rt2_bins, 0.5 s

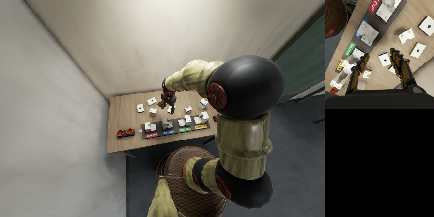R 445 175 997, 0 -1 -100, 62 78 -1, 71. Camera 41 196 1723, 49 2 -87, 5 -100 0

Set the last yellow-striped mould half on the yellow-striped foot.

0 144 195 114 127 127 199 119
